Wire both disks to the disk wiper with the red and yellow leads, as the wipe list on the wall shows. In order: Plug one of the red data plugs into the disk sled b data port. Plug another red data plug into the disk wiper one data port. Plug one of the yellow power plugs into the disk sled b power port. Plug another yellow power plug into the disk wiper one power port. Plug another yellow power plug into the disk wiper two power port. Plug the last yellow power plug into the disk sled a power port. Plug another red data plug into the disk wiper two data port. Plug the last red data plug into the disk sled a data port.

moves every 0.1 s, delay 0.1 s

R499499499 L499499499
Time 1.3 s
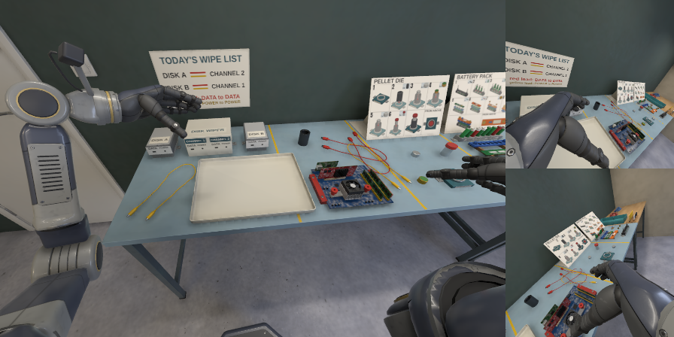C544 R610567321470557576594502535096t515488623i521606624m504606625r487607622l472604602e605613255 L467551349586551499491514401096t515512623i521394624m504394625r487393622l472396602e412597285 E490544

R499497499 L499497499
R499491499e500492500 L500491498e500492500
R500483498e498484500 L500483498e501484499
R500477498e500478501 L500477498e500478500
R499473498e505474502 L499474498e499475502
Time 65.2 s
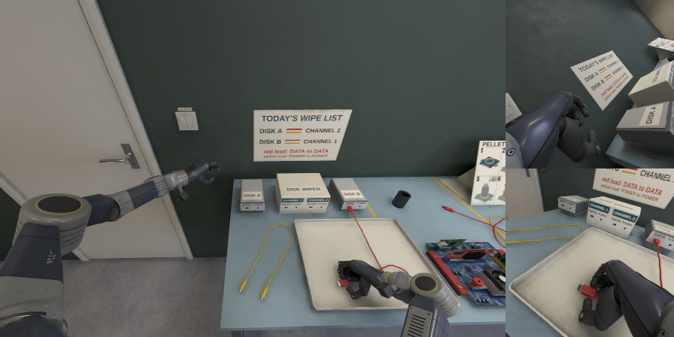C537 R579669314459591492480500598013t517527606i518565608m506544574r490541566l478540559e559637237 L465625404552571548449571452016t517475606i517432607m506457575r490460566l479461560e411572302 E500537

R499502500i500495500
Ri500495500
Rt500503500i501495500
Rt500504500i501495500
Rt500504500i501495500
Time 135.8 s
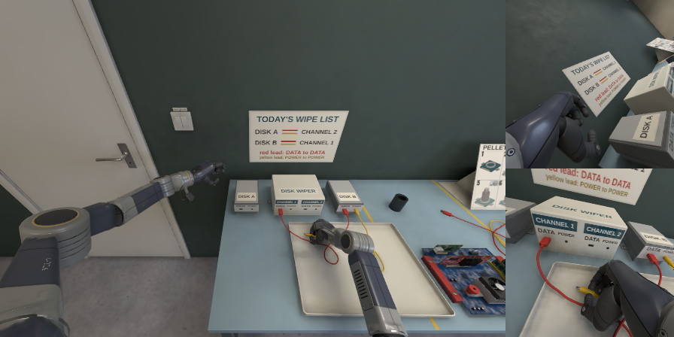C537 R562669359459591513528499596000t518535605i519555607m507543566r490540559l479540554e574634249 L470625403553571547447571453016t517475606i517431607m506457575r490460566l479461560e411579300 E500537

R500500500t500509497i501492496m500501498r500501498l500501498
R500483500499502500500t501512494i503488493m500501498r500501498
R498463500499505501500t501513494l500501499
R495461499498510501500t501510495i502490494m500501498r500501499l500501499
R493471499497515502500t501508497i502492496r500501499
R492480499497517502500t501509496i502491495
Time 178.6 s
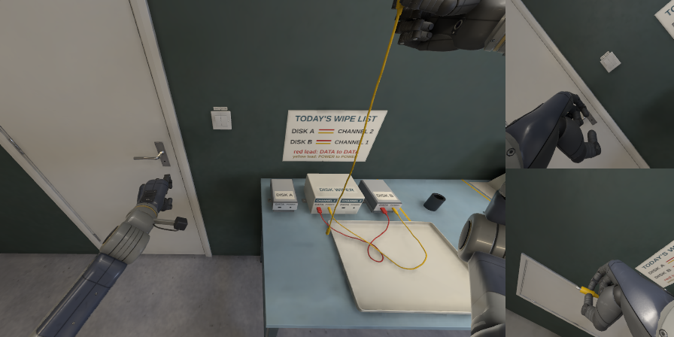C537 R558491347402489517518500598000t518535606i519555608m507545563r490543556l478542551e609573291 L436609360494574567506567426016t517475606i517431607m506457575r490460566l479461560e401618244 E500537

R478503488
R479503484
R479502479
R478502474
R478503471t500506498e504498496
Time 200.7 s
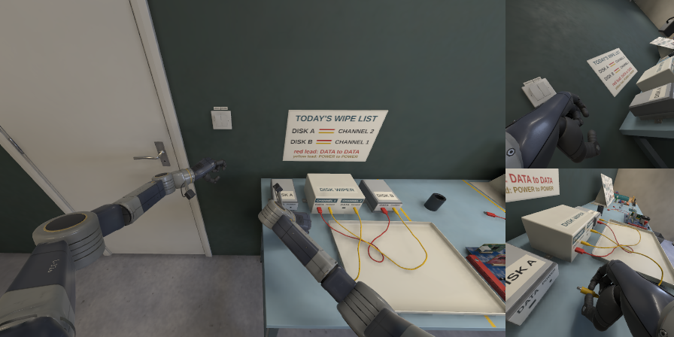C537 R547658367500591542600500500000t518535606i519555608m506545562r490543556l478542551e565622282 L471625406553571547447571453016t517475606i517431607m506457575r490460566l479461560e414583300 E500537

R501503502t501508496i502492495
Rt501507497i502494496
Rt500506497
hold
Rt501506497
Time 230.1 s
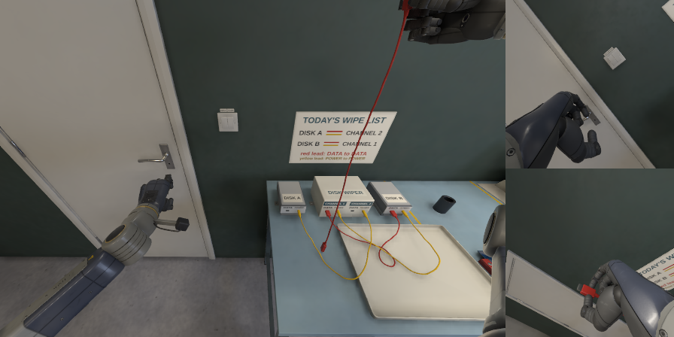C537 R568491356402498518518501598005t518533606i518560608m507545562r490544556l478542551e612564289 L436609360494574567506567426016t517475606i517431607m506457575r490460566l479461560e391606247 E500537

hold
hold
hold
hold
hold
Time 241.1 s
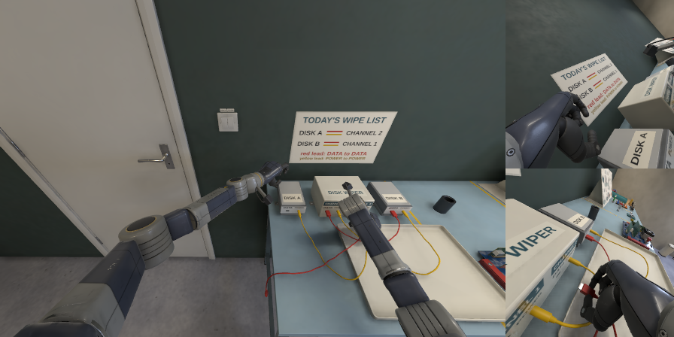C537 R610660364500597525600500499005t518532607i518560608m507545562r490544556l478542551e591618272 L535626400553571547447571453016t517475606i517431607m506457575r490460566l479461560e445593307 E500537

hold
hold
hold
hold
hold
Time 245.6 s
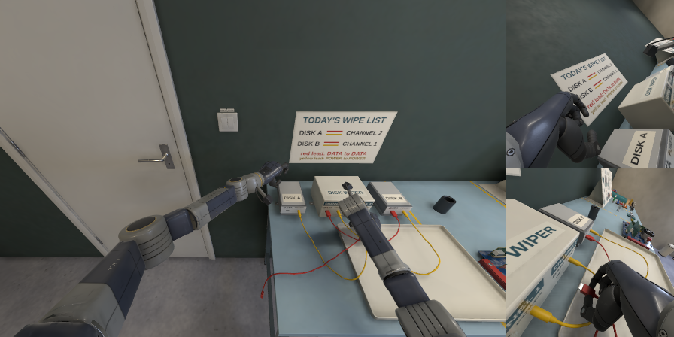C537 R610660364500597525600500499005t518532606i518560608m507545562r490544556l478542551e591618272 L535626400553571547447571453016t517475606i517431607m506457575r490460566l479461560e445593307 E500537

R500482484501497500500
R501465470501494500500
R502457465503491501500i501492496e509509468
R502456467505488502500t500506496i502491495e508508467
R502458471507486503500t500508496i502490495e504508469
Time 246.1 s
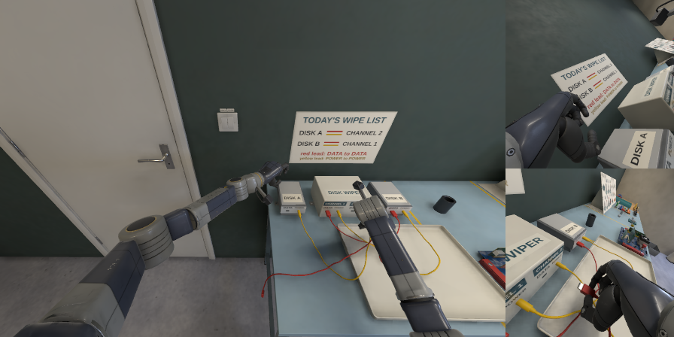C537 R611646353496596529600501510005t518532606i518560608m507545562r490544556l478542551e594622262 L535626400553571547447571453016t517475606i517431607m506457575r490460566l479461560e445593307 E500537

R502460475509485504500t500509495i502488494e501507472
R502462478509485505500t500511494i502487493e501505475
R501464479509485505500t500512493i503486492e501503478
R502465480510485504500e501502481
R502466481510485504500e503500484
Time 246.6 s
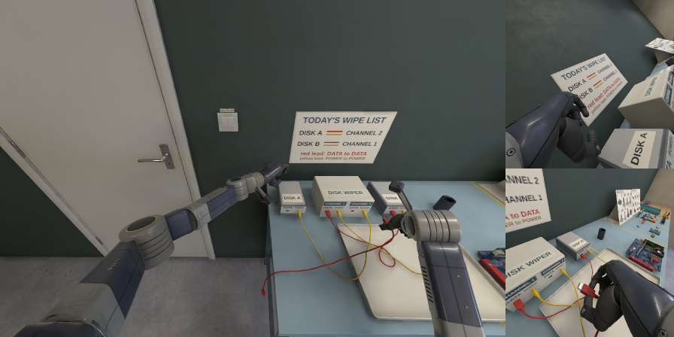C537 R612625341479589541593504538005t518532606i519560608m507545562r490544556l478542551e594626247 L535626400553571547447571453016t517475606i517431607m506457575r490460566l479461560e445593307 E500537

R501465482510485505500e506497487
R502464482510485506500e509495489
R502463482509485506500e512492492
R501462483509485506500e515489494
R501460484509486507500e518487496
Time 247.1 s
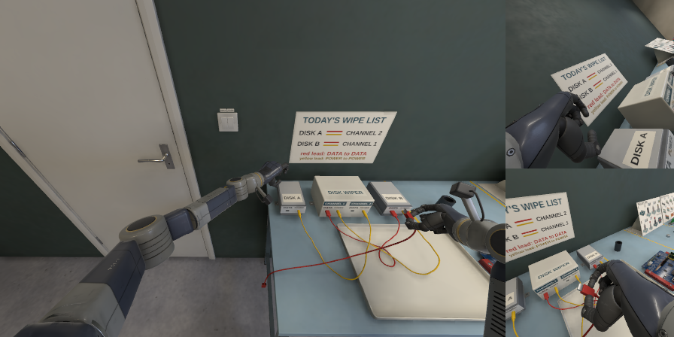C537 R612605331458577548578503563005t517533606i520560609m507545562r490544556l478542551e598624239 L535626401553571547447571453016t517475606i517431607m506457575r490460566l479461560e445593307 E500537

R501458484509486508500
R501455485508485510500
R501452486507486510500
R500451487507486511500
R500450488506486511500t502511494e523473508
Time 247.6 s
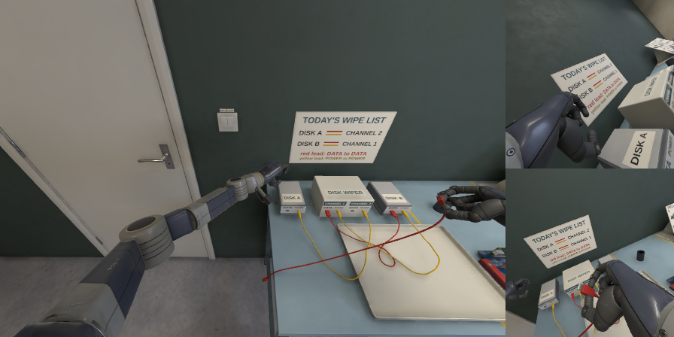C537 R613580323435561544558503581004t517533606i520560609m507545562r490544556l478542551e609614240 L535626401553571547447571453016t517475606i517431607m506457575r490460566l479461560e445593307 E500537

R500450488506487511500e522471508
R500451488506487511500e519473510
R499458489505488510500
R499464491504490508500
R499470493504492507500
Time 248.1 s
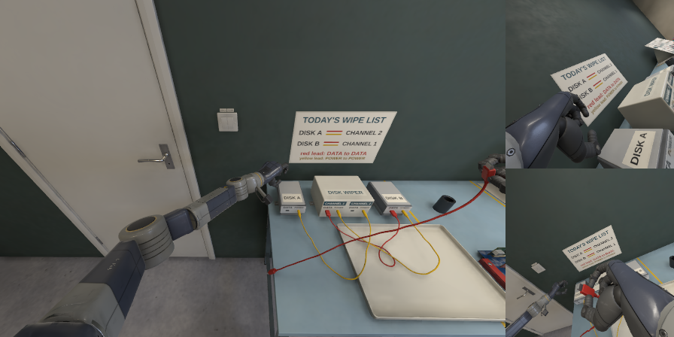C537 R613552317414541530534503594005t517533606i521560609m507545562r490544556l478542551e621598246 L535626401553571547447571453016t517475606i517431607m506457575r490460566l479461560e445593307 E500537

R499473493504493506500
R500474493503493506500t503510495i500488493
R499474493503493506500t502505497i499492496
R499473493503494506500t502504497i499493496
R499475494503494505500
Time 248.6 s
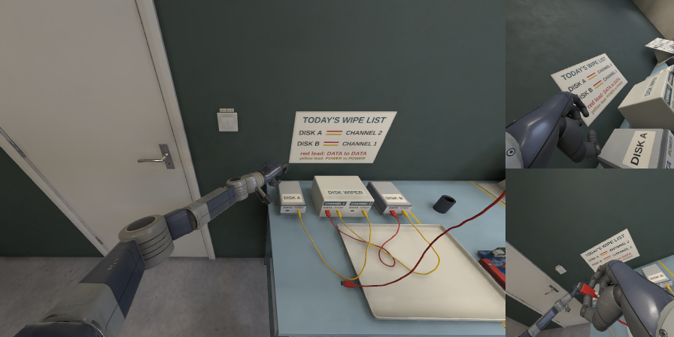C537 R613537313407529521522501598005t519532607i518560608m507545562r490544556l478542551e624589250 L535626400553571547447571453016t517475606i517431607m506457575r490460566l479461560e445593307 E500537

R499485496502496503500
hold
hold
hold
hold
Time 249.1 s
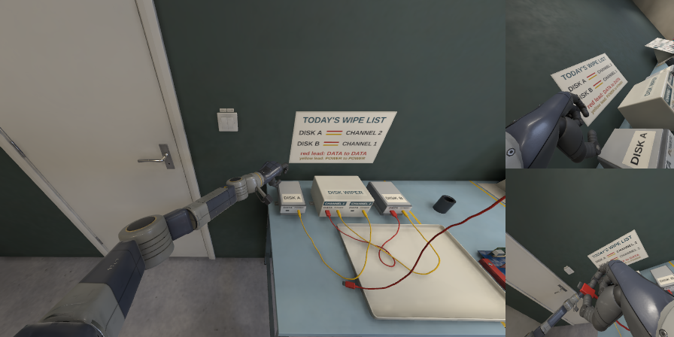C537 R613533312405526518518500598005t519532606i518560608m507545562r490544556l478542551e625587252 L535626400553571547447571453016t517475606i517431607m506457575r490460566l479461560e445593307 E500537

R498499498
R497498498
Re501499497
hold
hold
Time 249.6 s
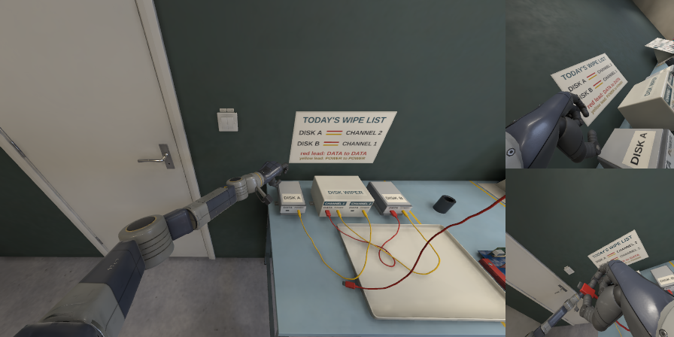C537 R612533312405526518518499598005t519532606i518560608m507545562r490544556l478542551e625587251 L535626400553571547447571453016t517475606i517431607m506457575r490460566l479461560e445593307 E500537

hold
hold
hold
Rt499504497
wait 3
R486494499500500503500
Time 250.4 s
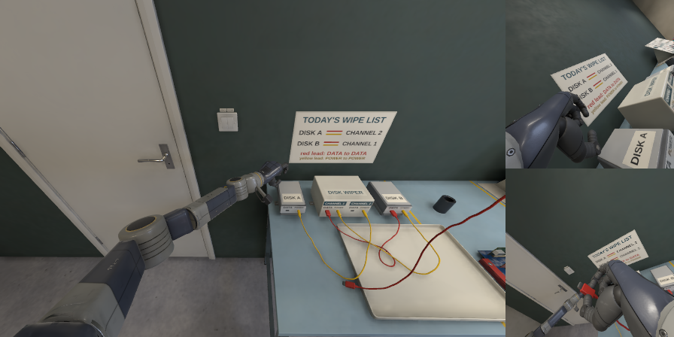C537 R612533312405526518518500598005t519532606i518560608m507545562r490544556l478542551e625587251 L535625400553571547447571453016t517475606i517431607m506457575r490460566l479461560e444593307 E500537

R472487499501500505500
R467485499501500505500
R467485499501500505500
R468485499501499506500
R469484499501499506500
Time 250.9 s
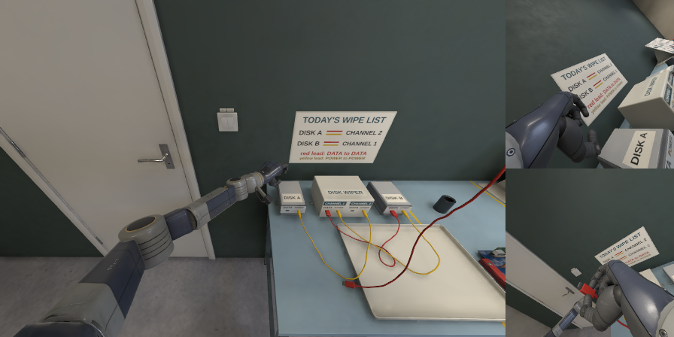C537 R600527313403519518518500598005t519532606i518560608m507545562r490544556l478542551e623590253 L535626400553571547447571453016t517475606i517431607m506457575r490460566l479461560e445593307 E500537

R471482500501500506500e499499504
R473479499501500506500
R477475498501500505500
R481471499501500505500
R486469499501500505500
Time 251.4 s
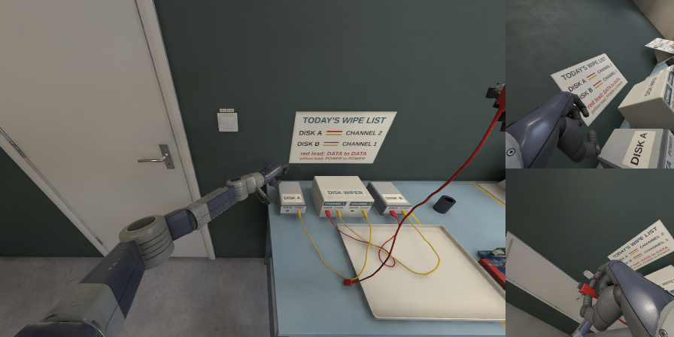C537 R585516313402508518518500598005t519532606i518560608m507545562r490544556l478542551e623588256 L535626400553571547447571453016t517475606i517431607m506457575r490460566l479461560e445593307 E500537

R489468499501500504500
R490467499501500504500t498504497
R490469498501500504500
R493481498501500503500t499505497i502492496
Rt500506497i502490495
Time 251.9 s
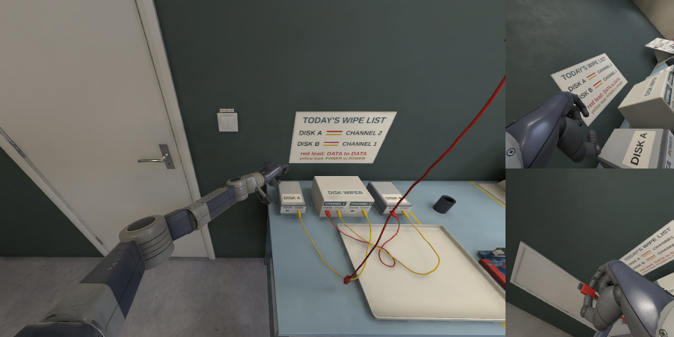C537 R579498313402499517517500598005t518533606i518560608m507545562r490544556l478542551e626576261 L535626400553571547447571453016t517475606i517431607m506457575r490460566l479461560e445593307 E500537

Rt500507496i502489494
Rt500509495i502488493
Rt500510495i502487493
Rt501511494i503486492
hold
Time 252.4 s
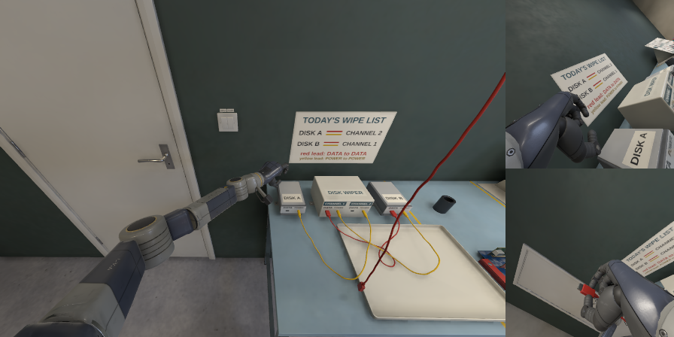C537 R579498313402498518518500598005t517533606i518560608m507545562r490544556l478542551e625576261 L535626400553571547447571453016t517475606i517431607m506457575r490460566l479461560e445593307 E500537

hold
hold
hold
hold
hold
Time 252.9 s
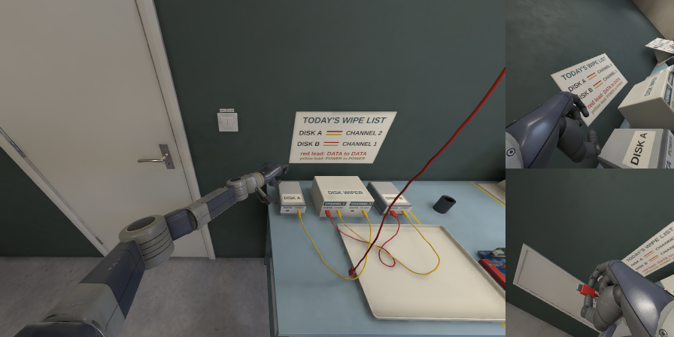C537 R579498313402498518518500598005t517533606i521560609m507545562r490544556l478542551e626576261 L535626400553571547447571453016t517475606i517431607m506457575r490460566l479461560e445593307 E500537

hold
hold
hold
hold
hold
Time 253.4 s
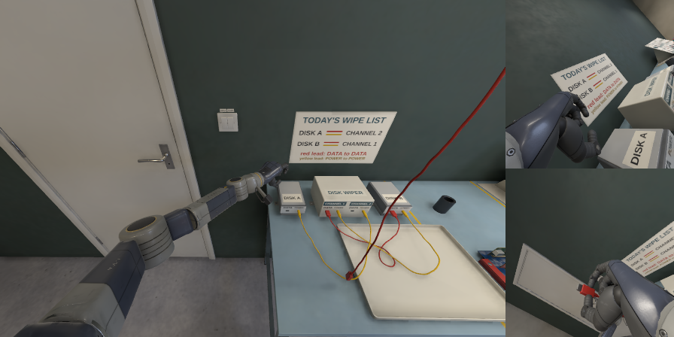C537 R579498313402498518518500598005t517533606i521560609m507545562r490544556l478542551e626576261 L535626400553571547447571453016t517475606i517431607m506457575r490460566l479461560e445593307 E500537

hold
hold
hold
hold
hold
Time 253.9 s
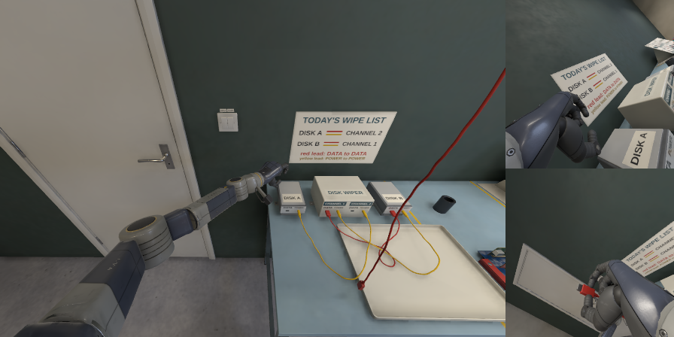C537 R579498313402498518518500598005t517533606i521560609m507545562r490544556l478542551e626576261 L535626400553571547447571453016t517475606i517431607m506457575r490460566l479461560e445593307 E500537

hold
Rt502511494
hold
hold
hold
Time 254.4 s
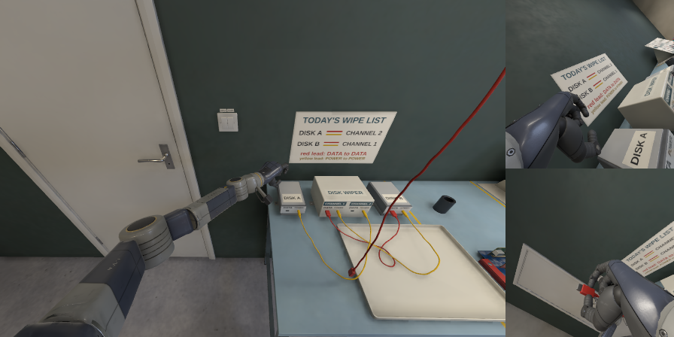C537 R579498313402498518518500598005t518533606i521560609m507545562r490544556l478542551e626576261 L535626400553571547447571453016t517475606i517431607m506457575r490460566l479461560e445593307 E500537

hold
hold
hold
hold
hold
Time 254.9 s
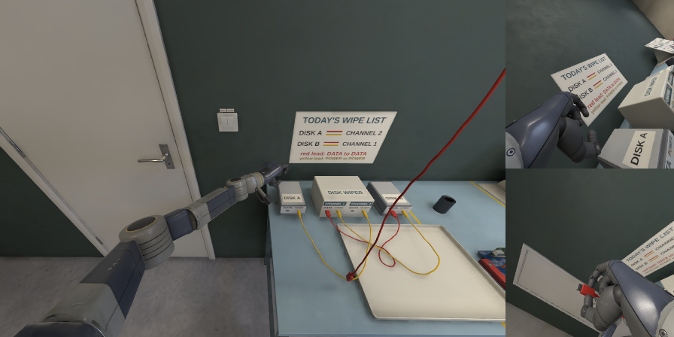C537 R579498313402498518518500598005t518533606i521560609m507545562r490544556l478542551e626576261 L535626400553571547447571453016t517475606i517431607m506457575r490460566l479461560e445593307 E500537

hold
Rt503511494
hold
hold
hold
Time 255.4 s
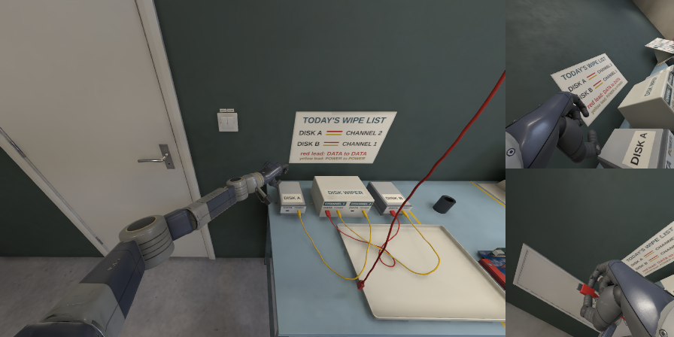C537 R579498313402498518518500598005t519533606i521560608m507545562r490544556l478542551e626576261 L535626400553571547447571453016t517475606i517431607m506457575r490460566l479461560e445593307 E500537

hold
hold
hold
hold
hold
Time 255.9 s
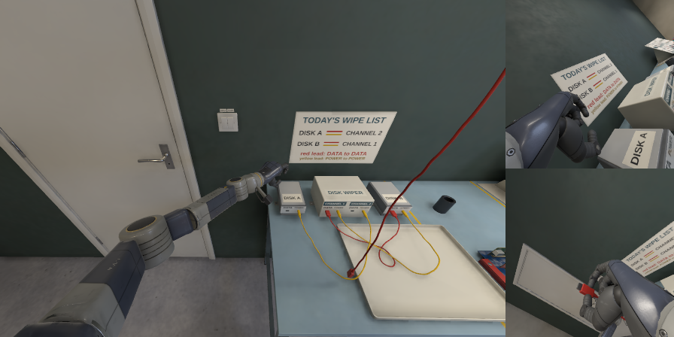C537 R579498313402498518518500598005t519532606i521559608m507545562r490544556l478542551e626576261 L535626400553571547447571453016t517475606i517431607m506457575r490460566l479461560e445593307 E500537

hold
hold
hold
hold
hold
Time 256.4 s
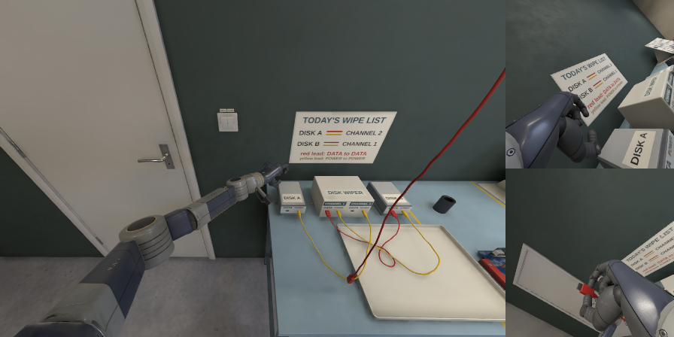C537 R579498313402498518518500598005t519532606i521559608m507545562r490544556l478542551e626576261 L535626400553571547447571453016t517475606i517431607m506457575r490460566l479461560e445593307 E500537

hold
hold
hold
hold
hold
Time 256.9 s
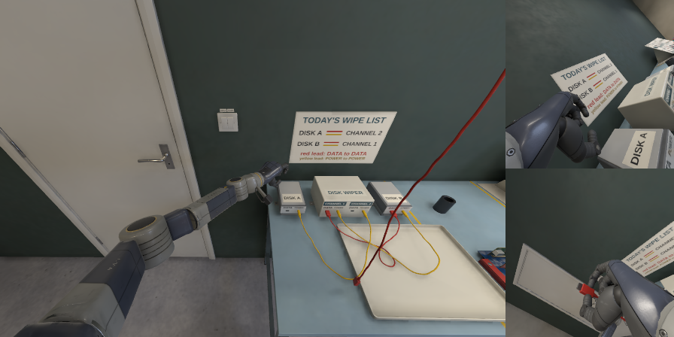C537 R579498313402498518518500598005t519532606i521559608m507545562r490544556l478542551e626576261 L535626400553571547447571453016t517475606i517431607m506457575r490460566l479461560e445593307 E500537

hold
hold
hold
hold
hold
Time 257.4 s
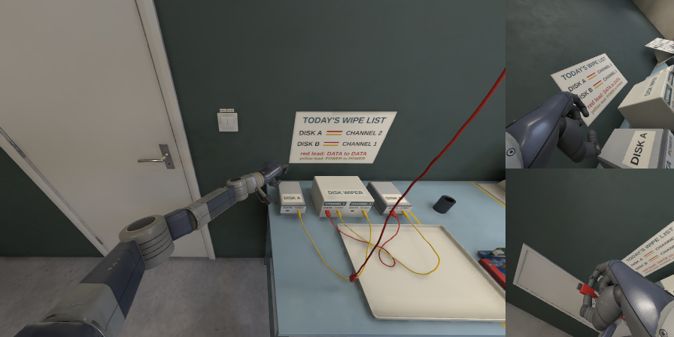C537 R579498313402498518518500598005t519532606i521559608m507545562r490544556l478542551e626576261 L535626400553571547447571453016t517475606i517431607m506457575r490460566l479461560e445593307 E500537

hold
hold
hold
hold
hold
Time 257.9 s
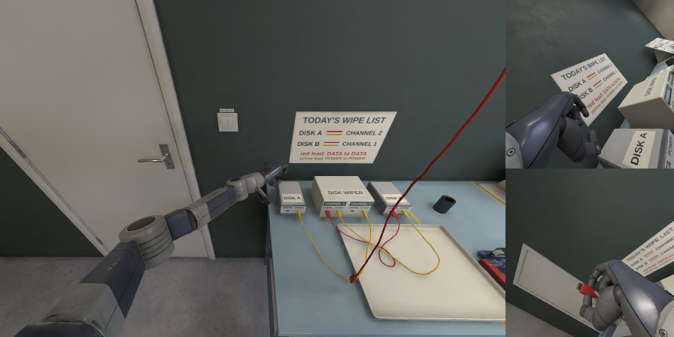C537 R579498313402498518518500598005t519532606i521559608m507545562r490544556l478542551e626576261 L535626400553571547447571453016t517475606i517431607m506457575r490460566l479461560e445593307 E500537

hold
hold
R492500497
R486501496e501502496
R483502496t502512494e501501496
R484502495t503510495i500488493e500502499
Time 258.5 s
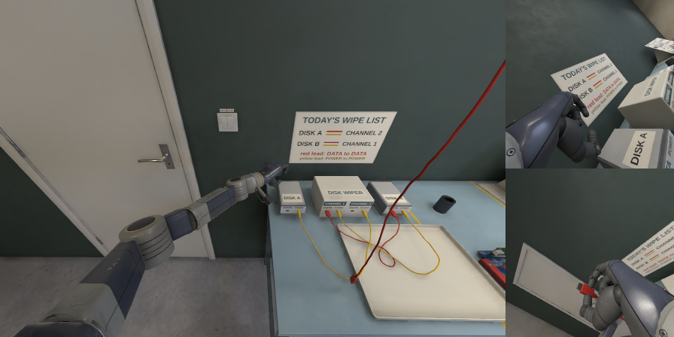C537 R576498313402498518518500598005t519532606i521559608m507545562r490544556l478542551e626576260 L535626400553571547447571453016t517475606i517431607m506457575r490460566l479461560e445593307 E500537

R484501495t502506497i499492495e499502502
R484502496t501504497i499493496e499501502
R484502496e499501502
R484501495i501494497e499502503
R484501495
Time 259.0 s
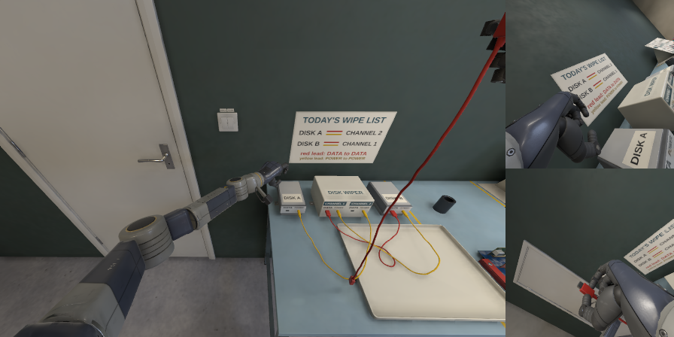C537 R568499311402498518518500598005t521532607i518560608m507545562r490544556l478542551e626577260 L535626400553571547447571453016t517475606i517431607m506457575r490460566l479461560e445593307 E500537

R484502495
R484502495
R484502495
R484502496500501499500t499504498
R486505496
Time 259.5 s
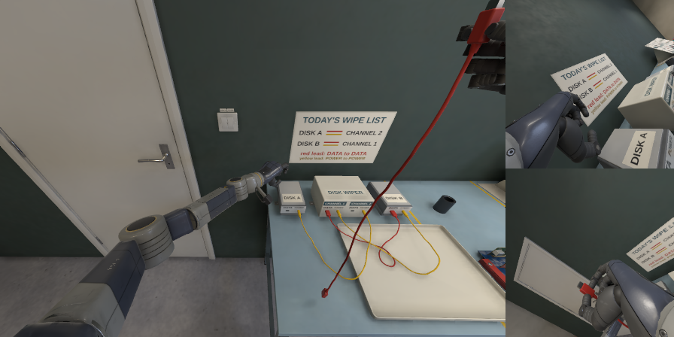C537 R559501309402498518518500598005t521532606i518560608m507545562r490544556l478542551e626576261 L535626400553571547447571453016t517475606i517431607m506457575r490460566l479461560e445593307 E500537

R492521496500500498500
R501538497500500496500e493535490
R513543496499500494500e492539485
R522540493498500493500t499505497i501493496e491534484
R528536491498500492500t499507496i501492495e491528484
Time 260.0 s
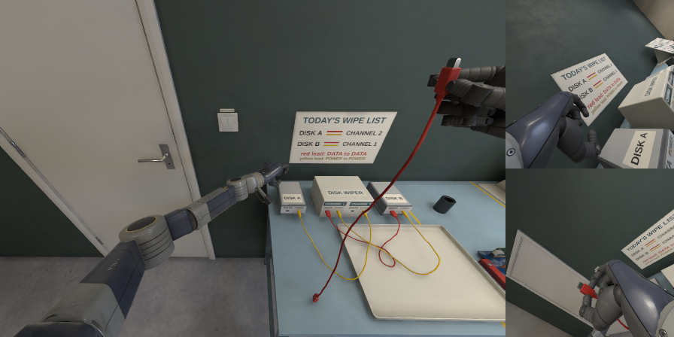C537 R559515308402504519519500598005t520532607i518560608m507545562r490544556l478542551e623589257 L535626400553571547447571453016t517475606i517431607m506457575r490460566l479461560e445593307 E500537

R531533491499499491500t500508496i502490495e492523484
R532532492499499491500t500509495i502489494
R533532493498500491500t500511494i502488493
R534531494498500491500t500512493i502487492
R534531494498500491500
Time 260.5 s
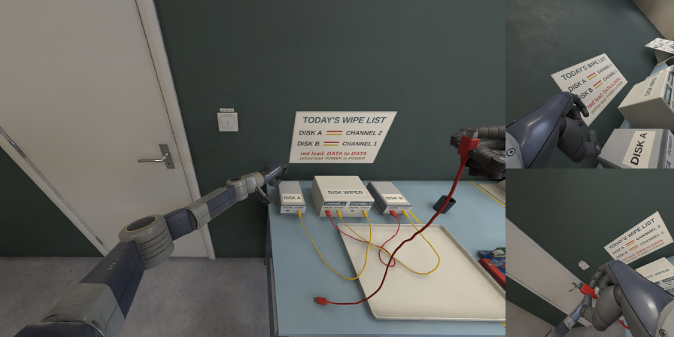C537 R577535304404519518518500598005t519532607i518560608m507545562r490544556l478542551e618602248 L535626401553571547447571453016t517475606i517431607m506457575r490460566l479461560e445593307 E500537

R534531495498500491500
R534531496499500492500
R534531497499501492500
R533532498498501491500e500501484
R532532501497503490500e502498478
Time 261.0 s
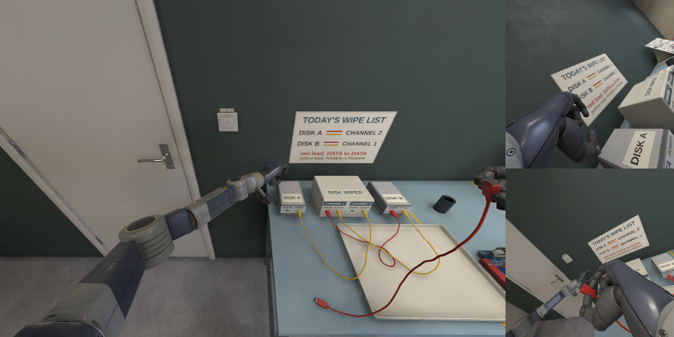C537 R597554302408534518519500598005t519532606i518560608m507545562r490544556l478542551e615607243 L535626401553571547447571453016t517475606i517431607m506457575r490460566l479461560e445593307 E500537

R532532503497505490500e500500484
R531532505497508490500
R529533508497510489500
R528533511496511489500
R527533513496513489500
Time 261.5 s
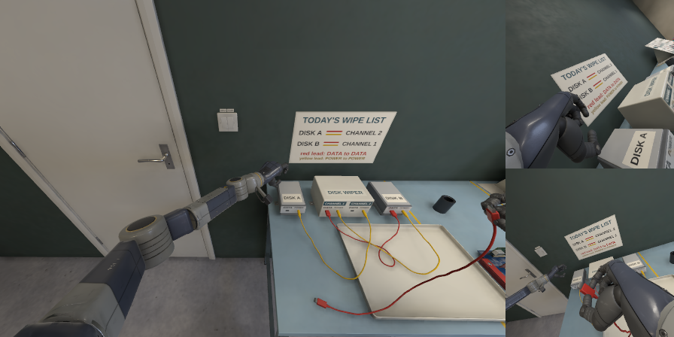C537 R615573305418551525530501596005t519532606i518560608m507545562r490544556l478542551e614608236 L535626401553571547447571453016t517475606i517431607m506457575r490460566l479461560e445593307 E500537

R524533514496514489500
R520533514495515489500
R514531515494515490500
R509529517494515491500
R504529519493516492500
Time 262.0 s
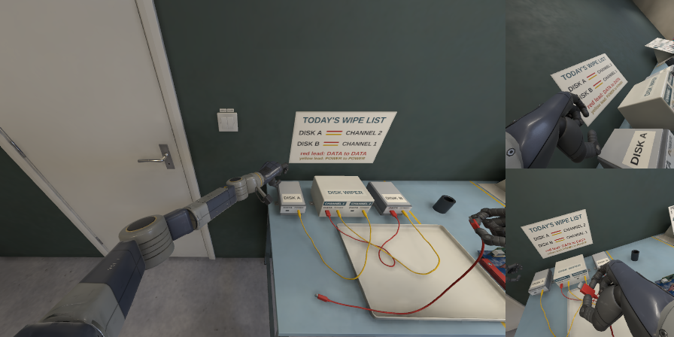C537 R629593314438569538554502584005t519532606i518560608m507545562r490544556l478542551e609614234 L535626401553571547447571453016t517475606i517431607m506457575r490460566l479461560e445593307 E500537

R501528519493517492500
R499527519493517493500
R498526519493516493500
R497527519493516493500t499512493
R495528520493516494500t498510495i502488494
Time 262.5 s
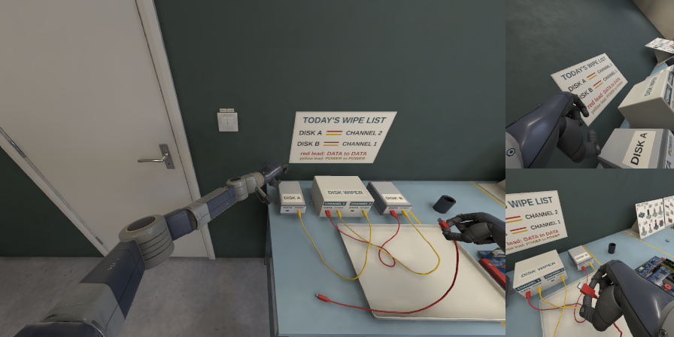C537 R632609326461581543577503564005t519532606i518560608m507545562r490544556l478542551e602621237 L535626401553571547447571453016t517475606i517431607m506457575r490460566l479461560e445593307 E500537

R492528520493516494500t499511494i503487493
R489529521492517494500t499512493i503486492
R484532522492517495500e492504516
R480534522491516495500
R477534522491515496500t502508496i496491495
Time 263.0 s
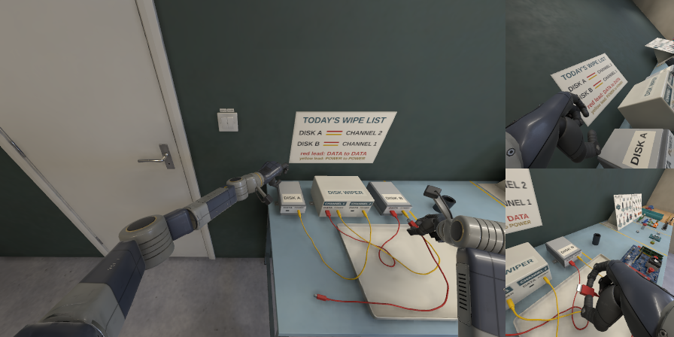C537 R627626338483590540593502537004t517533606i524559609m507545562r490544556l478542551e596625244 L535626400553571547447571453016t517475606i517431607m506457575r490460566l479461560e445593307 E500537

R475534523492515497500t502506496i495492495
R476534524493514498500t502504497i496494496
R478534525494513498500
R483534528496511498500e498490533
R487532530497509499500i501492496e498488533
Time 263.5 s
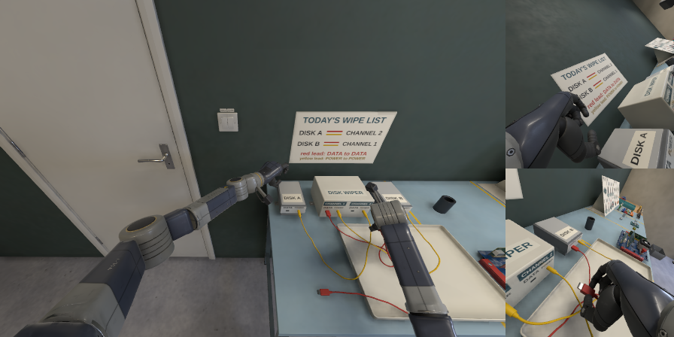C537 R615649353497596527600500508005t518533606i518560608m507545562r490544556l478542551e592623262 L535626400553571547447571453016t517475606i517431607m506457575r490460566l479461560e445593307 E500537

R491527527499507500500t500506496i502491495e496488530
R494521522500505500500t500507496i502490495
R497511511t500509495i502488494
Rt500510495i502487493
Rt500509495i502488494
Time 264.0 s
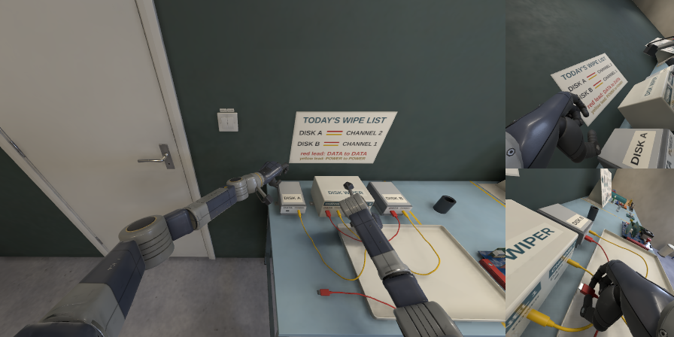C537 R611660364501597525600500499005t518533606i518560608m507545562r490544556l478542551e590619272 L535626400553571547447571453016t517475606i517431607m506457575r490460566l479461560e445593306 E500537

R500499499t500505497i502492496
Rt500504497i501493496
hold
hold
hold
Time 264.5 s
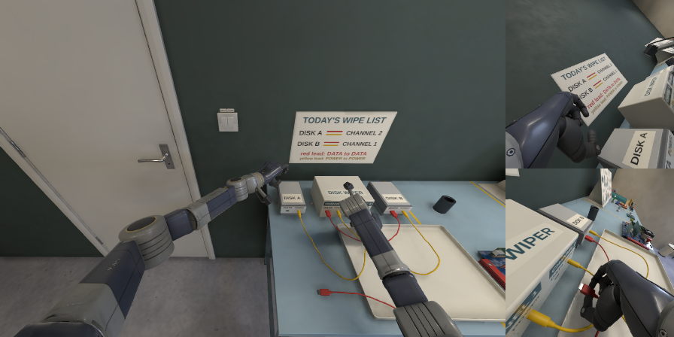C537 R612661364501597525600500499005t518532606i518560608m507545562r490544556l478542551e590619272 L535626400553571547447571453016t517475606i517431607m506457575r490460566l479461560e445593307 E500537

R499498498
R499498499
R500498499
hold
hold
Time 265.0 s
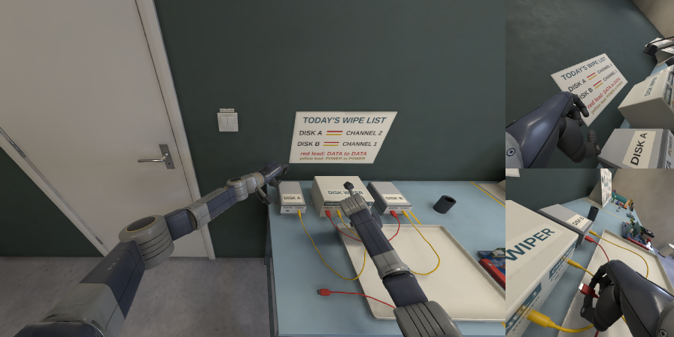C537 R612660364501597526600500499005t518532606i518560608m507545562r490544556l478542551e590619272 L535626400553571547447571453016t517475606i517431607m506457575r490460566l479461560e445593307 E500537

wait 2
R498499508494499500500t500505497i502491496
R498499518489498500500t500507496i502490495
R497498523490498500500t500508496i502489494
R497499520494499500500
R498498511t501510495i503487493
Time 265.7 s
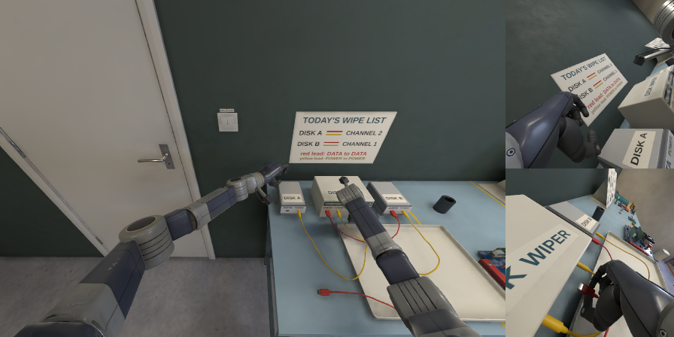C537 R611660371500599514600500501005t518532606i518560608m507545562r490544556l478542551e589612283 L535626400553571547447571453016t517475606i517431607m506457575r490460566l479461560e445593307 E500537

Rt500507496i502490495
R500498498500500500500
hold
Ri501490494
hold
